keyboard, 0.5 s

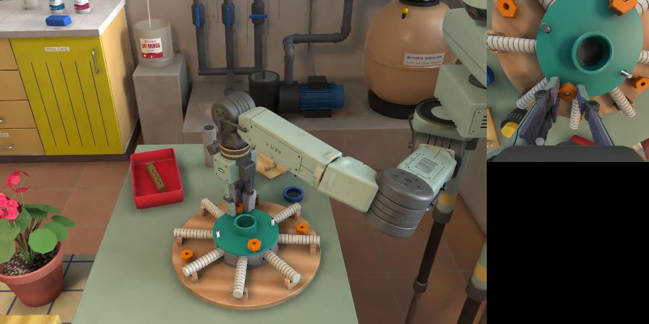R -31 688 835, 0 100 0, -72 0 -69, 26. Base. Camera 775, -1 56 83, 100 2 0

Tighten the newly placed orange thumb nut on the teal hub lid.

> e63 x9
